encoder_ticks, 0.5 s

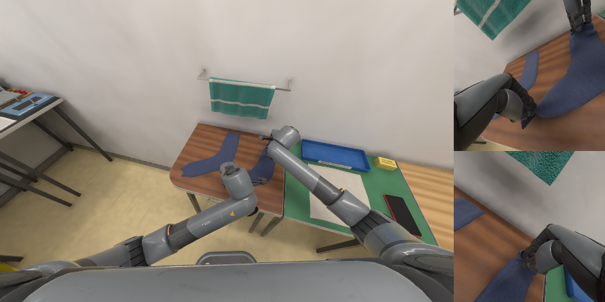R joints 18 38 -34 99 9 -67 63, 620 -240 856, 7 4 -100, 95 -31 6, 0, tips 16 37 124, 24 51 125, 6 50 126, -13 47 121. L joints 14 11 -62 108 -21 -95 75, 437 -31 855, 3 2 -100, -98 -21 -3, 0, tips 13 -40 124, 24 -48 124, 6 -51 126, -13 -48 120. Torso joints 693. Base. Head -2 52. Camera 125 -2 1442, 62 -2 -78, -3 -100 0
2258,2482,1662,3171,2149,1284,2762,0,16,37,124,24,51,125,6,50,126,-13,47,121,2205,2176,1342,3272,1808,966,2900,0,13,-40,124,24,-48,124,6,-51,126,-13,-48,120,693,0,0,2048,2030,2634

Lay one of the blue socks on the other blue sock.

2298,2413,1584,3180,1976,1313,2816,0,23,79,101,22,26,112,6,36,118,-13,48,121,2160,2287,1432,3434,1850,928,2839,0,23,-80,101,22,-25,111,6,-36,117,-12,-48,121,694,0,0,2048,2030,2634
